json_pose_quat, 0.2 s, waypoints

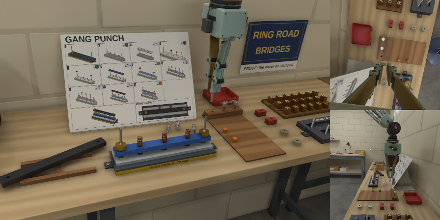R 930 159 143, -1 0 -100, -100 -1 1, 14. Camera 142 645 533, 81 -33 -48, -35 -94 6
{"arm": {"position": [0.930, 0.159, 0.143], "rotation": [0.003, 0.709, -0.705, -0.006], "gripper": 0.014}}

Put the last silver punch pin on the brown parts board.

{"arm": {"position": [0.948, 0.139, 0.129], "rotation": [0.000, 0.709, -0.705, 0.002], "gripper": 0.000}}
